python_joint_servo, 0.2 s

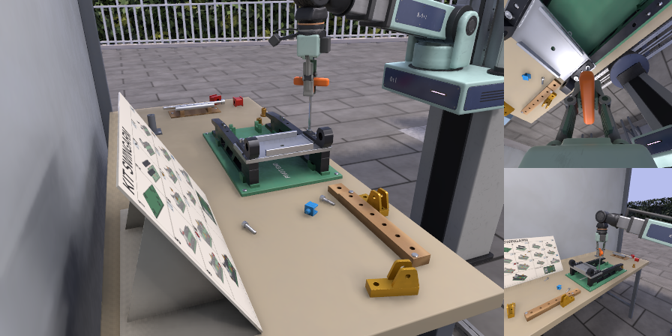R joints -14 101 44 44 1 -102 53, 569 132 1009, -2 1 -100, -63 -77 0, 16. Torso joints 642. Base. Camera 1010 989 1237, -28 -86 -43, -95 32 -3
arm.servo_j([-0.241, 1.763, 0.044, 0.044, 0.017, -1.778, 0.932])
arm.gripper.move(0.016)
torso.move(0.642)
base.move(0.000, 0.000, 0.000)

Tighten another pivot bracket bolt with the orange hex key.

arm.servo_j([-0.237, 1.762, 0.042, 0.042, 0.022, -1.768, 1.409])
arm.gripper.move(0.000)
